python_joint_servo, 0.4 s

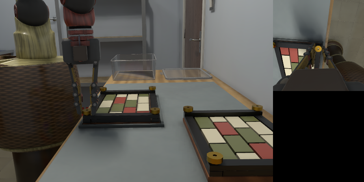R joints 72 11 37 100 -1 30 30, 185 -469 69, 0 -1 -100, -98 20 0, 24. Torso joints 255. Camera 140 -1132 268, 26 93 -24, 96 -28 -3
arm.servo_j([1.249, 0.199, 0.654, 1.751, -0.011, 0.525, 0.528])
arm.gripper.move(0.024)
torso.move(0.255)

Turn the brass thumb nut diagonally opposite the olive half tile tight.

arm.servo_j([1.252, 0.196, 0.656, 1.753, 0.000, 0.525, 1.450])
arm.gripper.move(0.013)
